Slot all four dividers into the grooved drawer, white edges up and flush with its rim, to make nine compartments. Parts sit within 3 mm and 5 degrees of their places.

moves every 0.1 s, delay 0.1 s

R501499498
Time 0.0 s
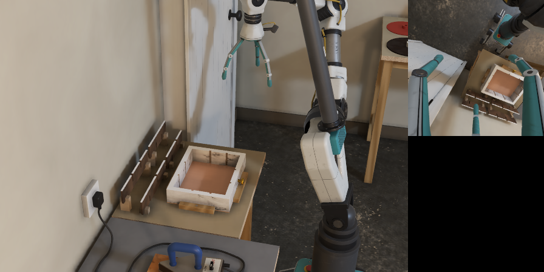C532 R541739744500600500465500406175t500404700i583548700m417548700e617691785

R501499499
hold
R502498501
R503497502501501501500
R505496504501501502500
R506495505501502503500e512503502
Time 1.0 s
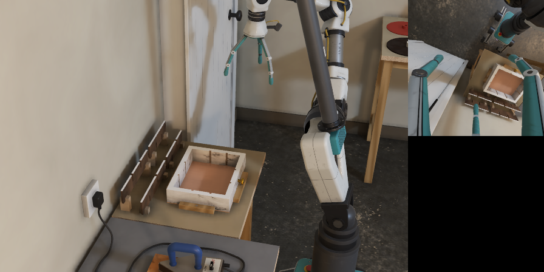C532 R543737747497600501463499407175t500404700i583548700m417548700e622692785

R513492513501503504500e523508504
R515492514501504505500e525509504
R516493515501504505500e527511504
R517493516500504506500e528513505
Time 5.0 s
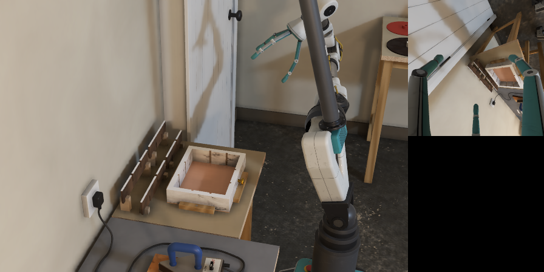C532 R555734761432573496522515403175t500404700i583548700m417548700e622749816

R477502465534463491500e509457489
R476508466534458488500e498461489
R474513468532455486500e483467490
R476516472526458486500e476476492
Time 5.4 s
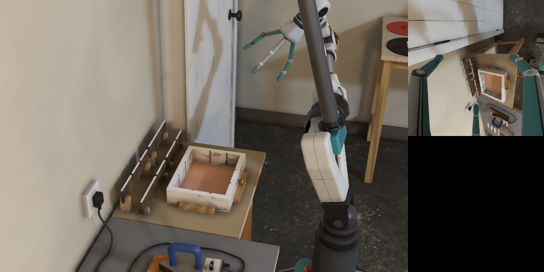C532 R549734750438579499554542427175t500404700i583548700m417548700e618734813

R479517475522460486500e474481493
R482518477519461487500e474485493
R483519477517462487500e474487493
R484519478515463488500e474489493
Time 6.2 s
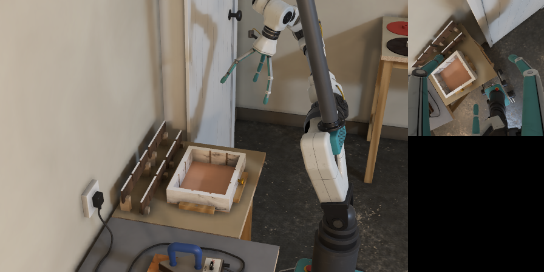C532 R538748735468595496593532518175t500404700i583548700m417548700e599720806

R491517484508471491500e480494493
R492516485507472491500e481495493
R493515486506474492500e482496493
R494514487504476492500e483497493
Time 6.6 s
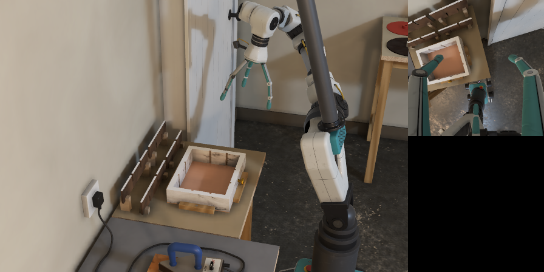C532 R536754730481598497584518552175t500404700i583548700m417548700e592716803

R495513488504479493500e485497494
R496512489503481494500e488497494
R496511491503482494500e488498495
R496510492502484495500e490499496
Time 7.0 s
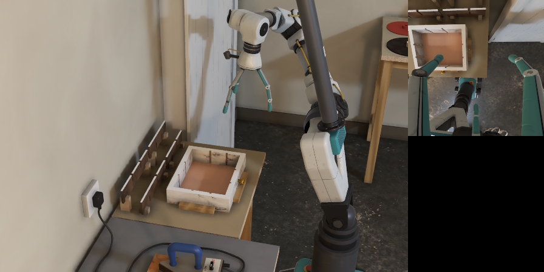C532 R534759727490599498568508572175t500404700i583548700m417548700e586714800

R497508493502486495500e491499496
R498507493501488496500e493500497
R499506494501490497500e494501498
R499505495501492498500e496501499
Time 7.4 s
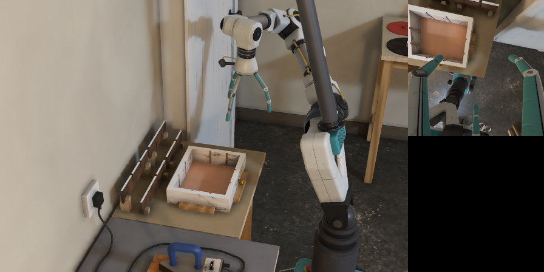C532 R533763725496600499555503583175t500404700i583548700m417548700e582713797

R500503496501494498500
R500502497
hold
hold
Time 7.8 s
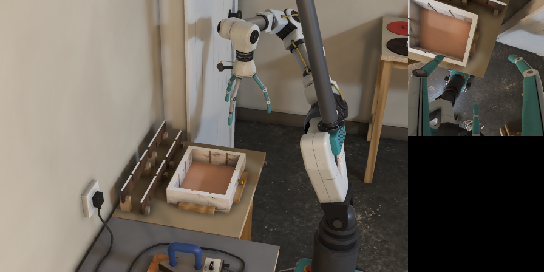C532 R533764724499600500548501588175t500404700i583548700m417548700e580712796

hold
hold
hold
R501498497
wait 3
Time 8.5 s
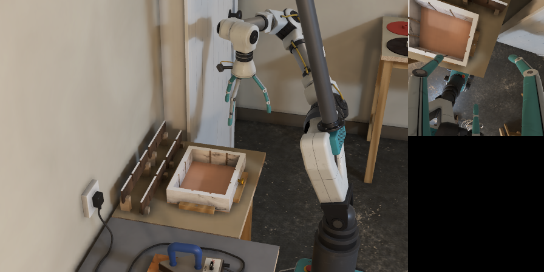C532 R533764723499600500548501588175t500404700i583548700m417548700e580712796

hold
R495499495500496500500t500504500i497498500m503498500
R487499492500492501500t500509500i492495500m508495500
R475499485501485502500t500512500i490494500m510494500
R464499479501480503500t500511500i490495500m510495500e470499484
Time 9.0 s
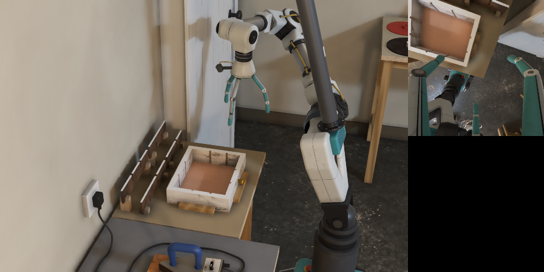C532 R532764722499600500545501589169t500409700i579545700m421545700e578712795

R457500475502476503500t500511500i490495500m510495500e465498479
R454503474502474503500t500511500i490495500m510495500e463500477
R454507474502473504500t500511500i491494500m509494500
R454511474502473504500t500511500i491494500m509494500
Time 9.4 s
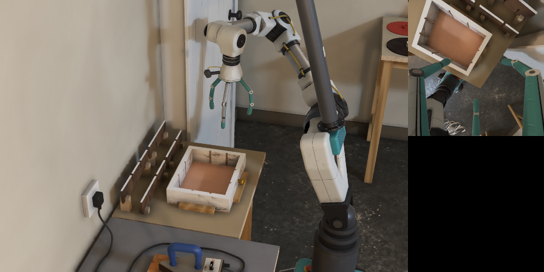C532 R519765716496600501521500598139t500424700i565538700m435538700e567711788

R454513474503474504500t500511500i491494500m509494500
R454514474503474504500t500511500i490495500m510495500
R454514474503474504500t500511500i490495500m510495500
R454514474503473504500t500511500i490494500m510494500
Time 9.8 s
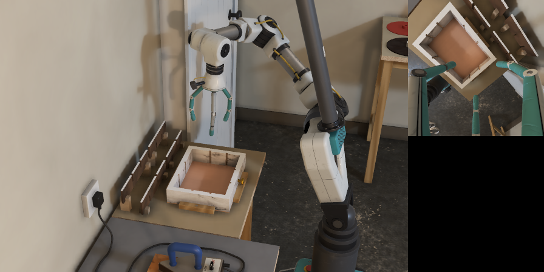C532 R503769707493600502491498600110t500439700i554531700m446531700e554713780

R454514474504474503500t500511500i490494500m510494500e470509472
R454514474504474503500t500512500i490494500m510494500
R454514474505474503500t500512500i490494500m510494500
R454514474505473504500t500512500i490494500m510494500
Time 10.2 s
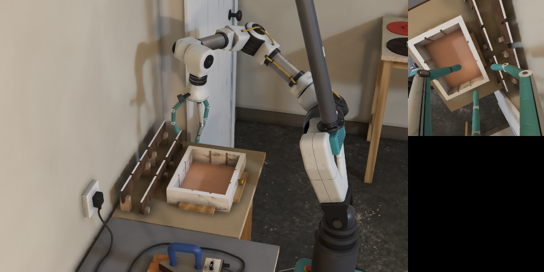C532 R487774699489599503462493592081t500454700i541524700m459524700e544716770

R454515474505473503500t500512500i489494500m511494500
R454514474505474503500t500513500i489494500m511494500
R454514474505474503500t500513500i489494500m511494500
R454514474505474503500t500506500i495497500m505497500
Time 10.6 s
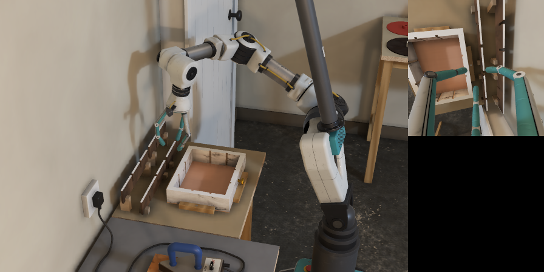C532 R471779691485599504436487576050t500470700i528516700m472516700e534720758

R454514474506474503500t500504500i495497500m505497500
R454514474506474503500t500504499i495497499m505497499
R454514474506474503500t500513496i485491495m515491495
R455514475506474503500t500502499i496498499m503498499
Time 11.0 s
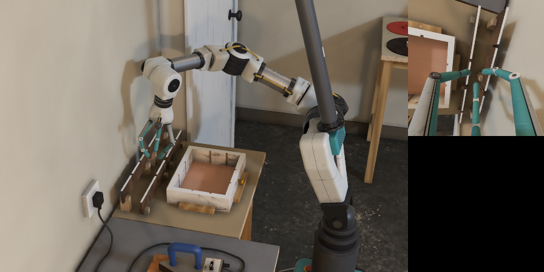C532 R455784683482598505417482552032t500479700i520512700m480512700e527725745

R463511479505479503500t500496501i503502501m497502501
R473508485504484502500m493504503
R486504491503491502500
R494501496
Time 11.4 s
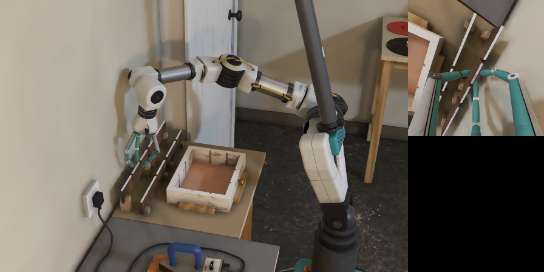C532 R442788676478597506407478529028t500480699i517510699m482510699e522730732

R499500498
hold
hold
R501499499
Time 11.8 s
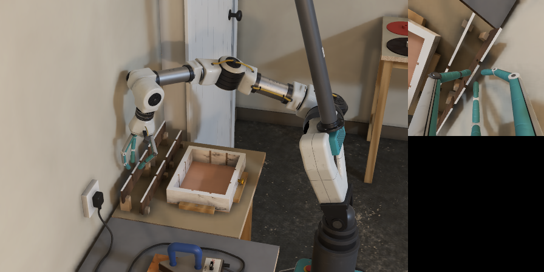C532 R440789675477597507406476525029t500479699i518511699m482511700e522730730

R501504499t500504500i496498500m505497500
R501514498
R501520498t500504500m505497500
R501520498499500500500t500504500i497498500m505497500
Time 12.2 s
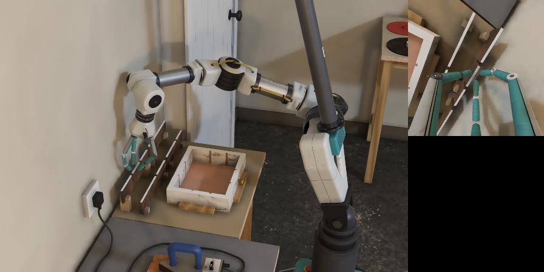C532 R440791675477597507406476525021t500483699i515509699m486508700e522731730

R501513499t500504500i497498500m505497500
R501507499t500504500i497498500m505497500
Rt500504500i497498500m505497500
Rt500504500i497498500m505497499
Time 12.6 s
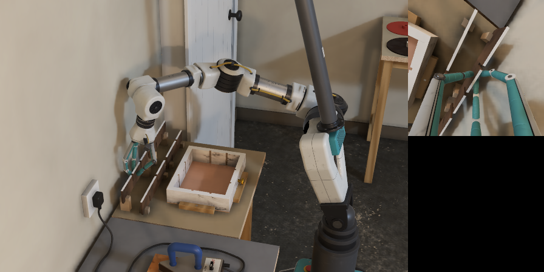C532 R440796675477597506406476525011t500487699i512507699m491505700e521733732

R501499499t500499500i497498500m505497499
Ri496498501m505496500
hold
Ri496497500
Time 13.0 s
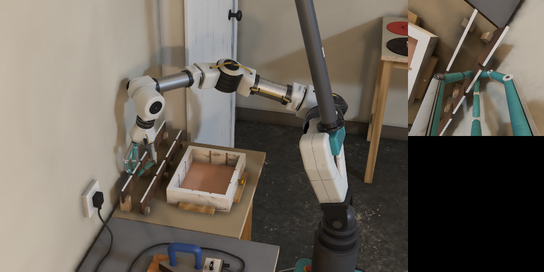C532 R440796675477597506406476525006t500486700i508505700m496503700e521734732

Ri494497499
Rt500515494i481489490m520488489
R501496499t500531487i464479478m538478476
R501490499t500541479i452473465m550471462
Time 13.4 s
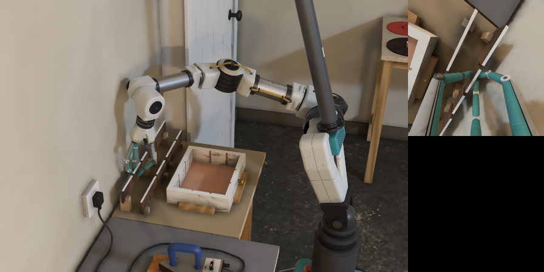C532 R440796675477597506406476525001t500488699i505502699m497502700e521734732

R501482499
R501475499
R504470499500503500500m549471463
R509468500498510500500
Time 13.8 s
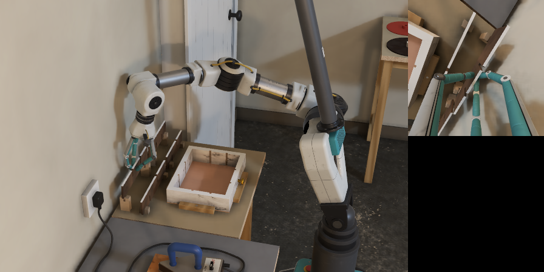C532 R440791675477597506406476525000t500491697i504503699m498502700e522732731

R519472501495522499500
R529482502491536498500e507487514
R538491503489546496500
R542497504489552496500
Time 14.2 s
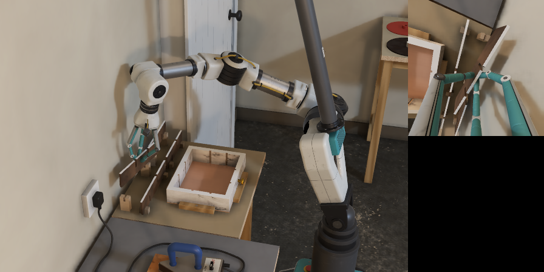C532 R446783675479598505416480551000t500491697i504503699m498503700e524727732

R544499504489555495500
R544499504490556495500
R545499504491556495500
R545499504493556494500
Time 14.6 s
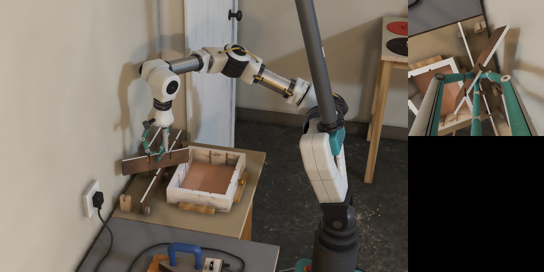C532 R461782677487599503462492592000t500491697i504503699m498503700e527723741

R544499504494556494500e510491520
R544499504495556494500e511491520
R544499504496556494500e513489520
R544499504496556493500e513491521
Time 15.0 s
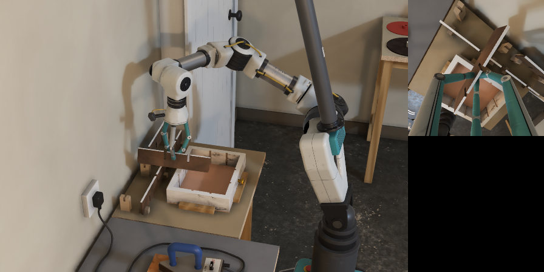C532 R476783678495600502524500597000t500491697i504503699m498503700e531720749

R544499504497556493500e514490520
R544499504499556492500e514490518
R544500504500556492500e515488516
R543502503501557492500e516487515
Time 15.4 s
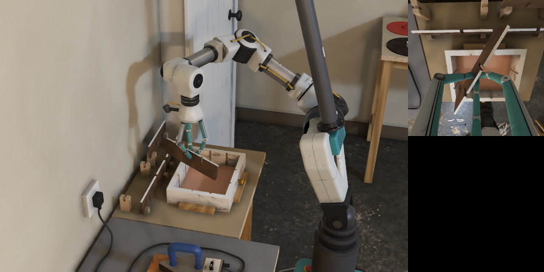C532 R491783680503600499577498564000t500491697i504503699m498503700e536716755

R544507503502556491500e516488515
R544513503503556491500
R539516504504550492500
R531513503504540493500
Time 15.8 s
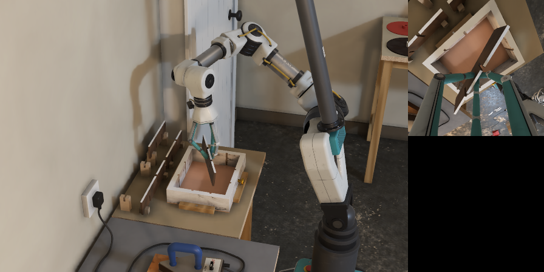C532 R506786682511599497599489505000t500491697i504503699m498503700e541711761

R521508501503526495500
R511504500502514497500
hold
R501500499
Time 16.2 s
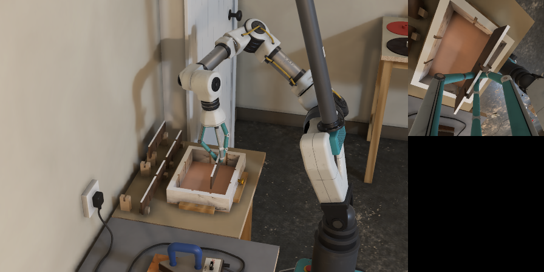C532 R513789682515599496596484475000t500491697i504503699m498503700e544709763

R500499498500500500500
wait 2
R500500498499500499500
R500501498499501497500
R500503498498501496500
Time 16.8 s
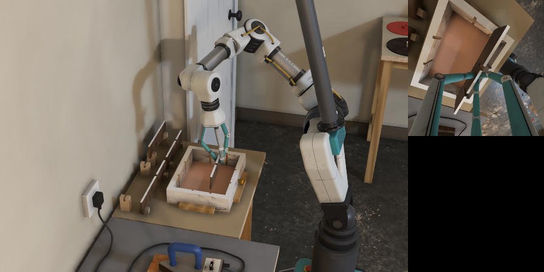C532 R513789682515599496595484475000t500491697i504503699m498503700e544709763

R500504498499502496500
R500505498499501497500
R500507499
R500510499
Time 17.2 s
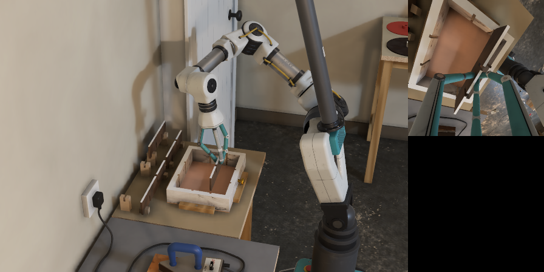C532 R513790682520598494594479473000t500491697i504503699m498503700e543712763

R500512499
R501515499
R501517498
R501520499
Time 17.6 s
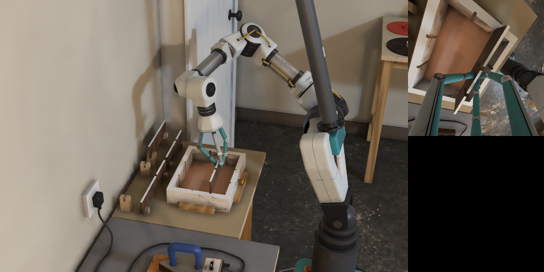C532 R513794682520598494594479473000t500491697i504503699m498503700e541714764

R500521499
R500521499e495509502
R500519498e496507502
R501516499
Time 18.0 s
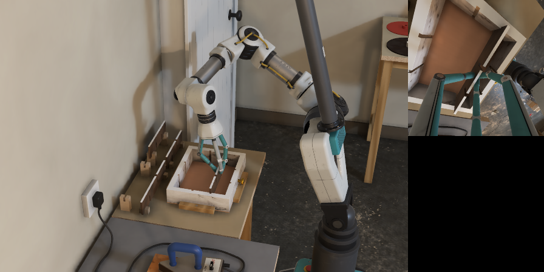C532 R513801682520598494594479473000t500491697i504503699m498503700e540717764

R501512499
hold
hold
Rt500536482
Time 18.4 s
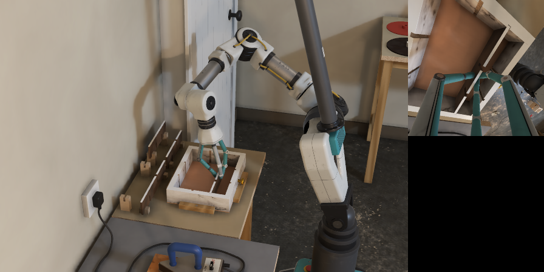C532 R513806682520598494594479473000t500491697i504503699m498503700e539718764

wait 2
Rt500519492i475485486m527484485
Rt500501500i500500501m500500501
R500499499t500499500i501500500m499500500
Rt500499500i501500500m499500500
Rt500498500i501500499m499500499
R501498498t500498500i501500499m499500499
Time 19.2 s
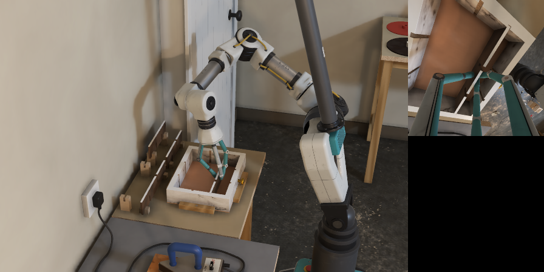C532 R513806682520598494594479473004t500489697i506505700m495505701e539718764

R501495498t500489501i510505500m489505499
R501489499t500486501i513506500m483508498
R501475499t500490501i510505500m487506499
R500461500t500498501i504502500m495502500
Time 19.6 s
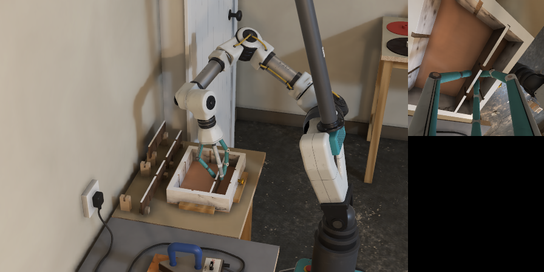C532 R513805682520598494594479473024t500478698i515509699m486509699e539717764

R495450506500500501500t500502501
R487448514501500502500t500503501
R474462529502500505500t500503500m501499500e515489511
R463479542502499507500t500502500e513497516
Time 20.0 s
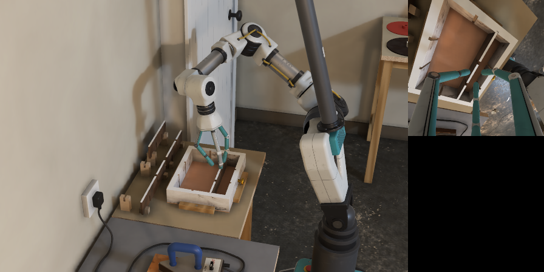C532 R511791684519598494594480473032t500477699i519511699m481511699e543713765

R455492551503499508500e510504519
R452499555503499508500e507508518
R451504556503500508500e506510518
R452509556503499509500
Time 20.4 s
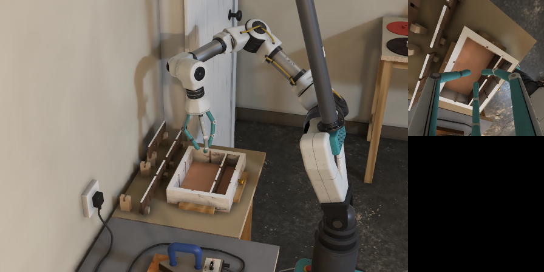C532 R497786699511599496596488474030t500479699i519511699m481511699e547712770

R452519556503499509500
R453527554503499509500
R461527544503500508500
R472521532
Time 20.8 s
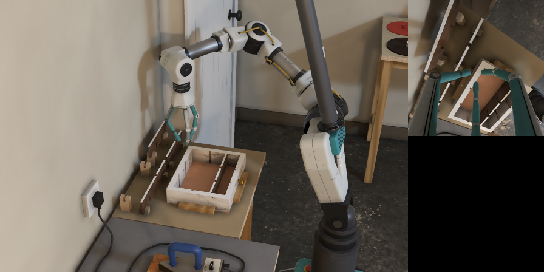C532 R480791718502600499597498474030t500479699i519511699m481511699e548717776

R485511518502500504500
hold
R498501501
hold
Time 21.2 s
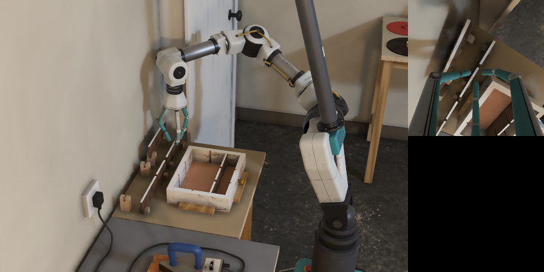C532 R472797727497600500597503474030t500479699i519511699m481511699e547721778

hold
R501509498t500504500i496498500m504498500
R501518498
R501522499t500505500i496498500m504498500
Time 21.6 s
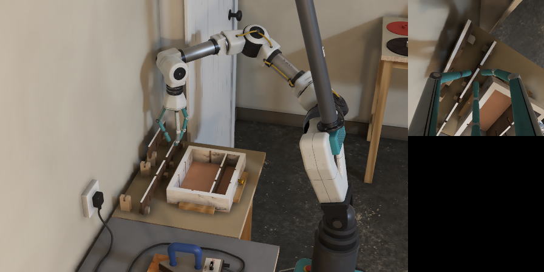C532 R472799727497600501597503474026t500481699i517510699m483510699e547721778

R500518499t500504500i496497500m504498500
Rt500504500i496497500m504498500
Rt500504500i496498500m504498500
Rt500504500i496498500m504498500
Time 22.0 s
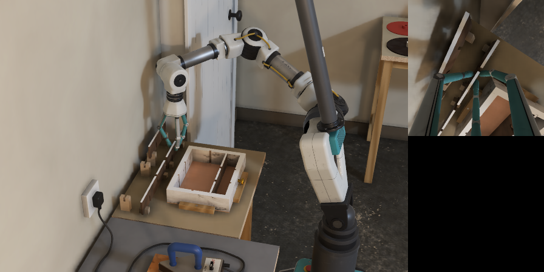C532 R472805727497600501597503475014t500486699i512507699m488507699e546724779

Rt500504500i496498500m504498500
Rt500505500i496497500m504497500
Rt500499500i496497500m500499500
Ri496497500
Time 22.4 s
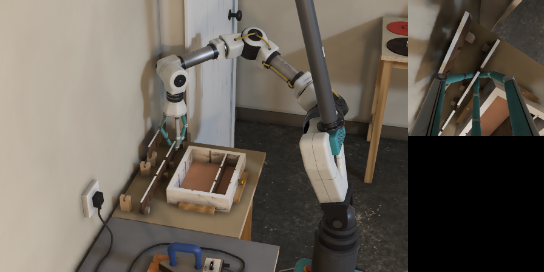C532 R472805727497600501597503475007t500489700i508505700m492506700e546724779

Rt500516494i483489492m518489492
Rt500532486i466480479m536479479
Rt500543478i455473467m547472467
R501493499
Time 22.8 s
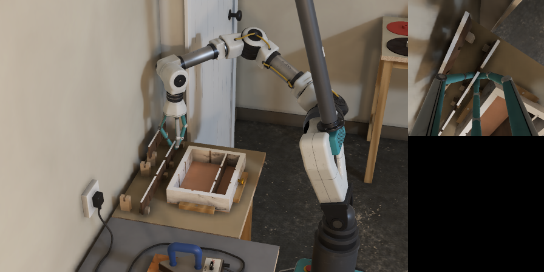C532 R472805727497600501597503474000t500491699i503504698m496504698e546724779

R501487499t500539479
R501480499e503492498
R501474497500499500500
R505462490500493500500t500538480
